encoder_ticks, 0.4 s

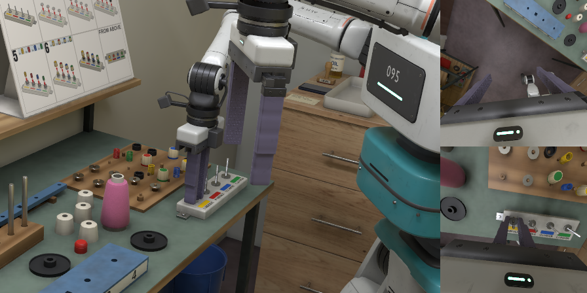R joints 104 46 -121 108 -87 67 -82, 434 -225 36, 0 0 -100, -63 -78 0, 24. L joints 135 39 -120 76 -58 100 -150, 496 290 342, 0 0 -100, 0 -100 0, 128. Torso joints 342. Camera 775 1157 696, -25 -90 -36, -97 23 11
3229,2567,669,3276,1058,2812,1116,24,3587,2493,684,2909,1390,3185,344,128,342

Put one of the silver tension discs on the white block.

3228,2567,668,3276,1056,2810,1117,34,3587,2493,684,2909,1390,3185,344,128,342
